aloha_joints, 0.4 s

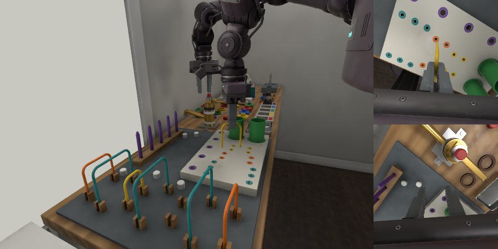R joints 119 36 -129 85 -71 25 -1, 555 -265 190, 0 0 -100, -70 -71 0, 32. L joints 112 7 -113 109 -64 14 33, 376 -20 140, 0 1 -100, 39 -92 0, 5. Torso joints 734. Base. Camera 249 496 327, 44 -83 -33, -89 -45 -5
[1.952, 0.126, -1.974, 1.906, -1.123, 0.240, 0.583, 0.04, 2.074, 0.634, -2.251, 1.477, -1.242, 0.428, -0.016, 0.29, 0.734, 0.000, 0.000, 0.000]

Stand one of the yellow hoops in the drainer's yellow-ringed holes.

[1.933, -0.122, -1.969, 1.731, -1.082, 0.278, 0.321, 0.00, 2.071, 0.632, -2.251, 1.476, -1.240, 0.427, -0.014, 0.29, 0.735, 0.000, 0.000, 0.000]
